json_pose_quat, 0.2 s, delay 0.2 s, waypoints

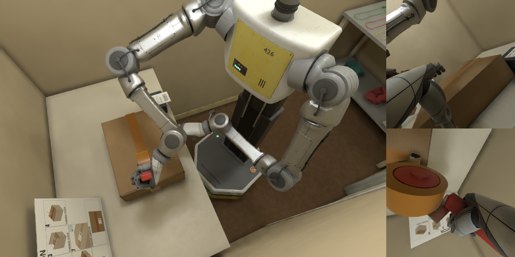R 679 -39 1099, 87 -47 -16, 24 68 -69, 0, tips 23 67 113, 22 44 80, 6 38 77, -10 33 73. L 369 -130 918, 41 -28 -86, -71 49 -50, 104, tips 6 39 115, 25 -142 112, 6 -143 112, -12 -143 108. Base. Camera 669 271 1886, -34 -35 -87, -74 67 2
{"right": {"position": [0.679, -0.039, 1.099], "rotation": [0.523, -0.109, 0.753, -0.385], "gripper": 0.000, "thumb": [0.023, 0.067, 0.113], "index": [0.022, 0.044, 0.080], "middle": [0.006, 0.038, 0.077], "ring": [-0.010, 0.033, 0.073]}, "left": {"position": [0.369, -0.130, 0.918], "rotation": [0.122, -0.448, 0.855, -0.230], "gripper": 0.104, "thumb": [0.006, 0.039, 0.115], "index": [0.025, -0.142, 0.112], "middle": [0.006, -0.143, 0.112], "ring": [-0.012, -0.143, 0.108]}, "base": [0.000, 0.000, 0.000]}

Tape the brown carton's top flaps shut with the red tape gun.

{"right": {"position": [0.695, 0.008, 1.091], "rotation": [0.529, -0.113, 0.741, -0.398], "thumb": [0.028, 0.088, 0.095], "index": [0.022, 0.046, 0.059], "middle": [0.006, 0.046, 0.056], "ring": [-0.012, 0.045, 0.050]}, "left": {"index": [0.025, -0.142, 0.111], "ring": [-0.012, -0.143, 0.109]}}
